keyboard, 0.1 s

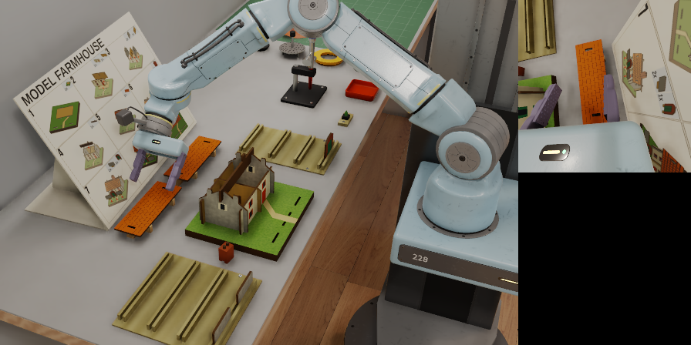R -240 764 1054, -30 62 -73, -92 0 38, 69. Base. Camera 838, 0 58 81, 100 0 0

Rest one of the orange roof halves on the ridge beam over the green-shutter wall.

> a1 f4
